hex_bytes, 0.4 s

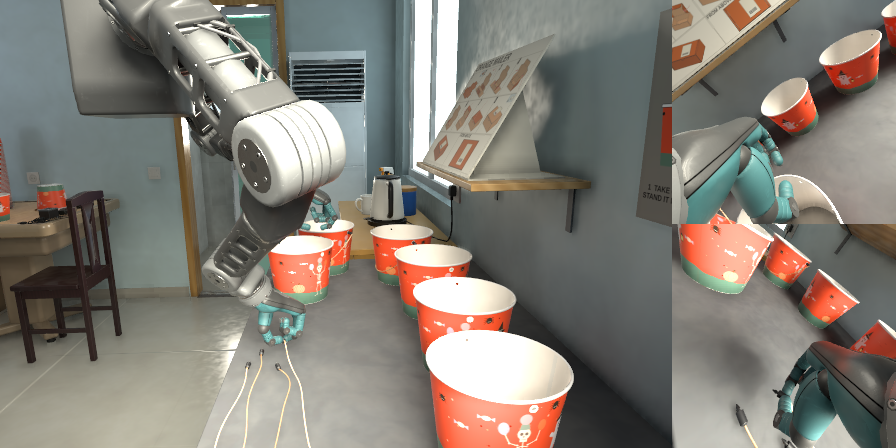R -114 429 833, 1 100 0, 82 -1 58, 0, tips 18 38 105, 19 55 107, 7 44 63, -10 42 56. L -57 262 1108, 1 100 0, -100 1 2, 12, tips 17 -28 106, 17 -66 108, 7 -44 74, -10 -40 66. Base. Camera 453, -1 21 98, 100 2 0

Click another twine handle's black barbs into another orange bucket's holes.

7169DE4497FB8016F1FFF800800800800800800800800800800800800800800800800800800DF7800800800800800800800800800800800800800800800
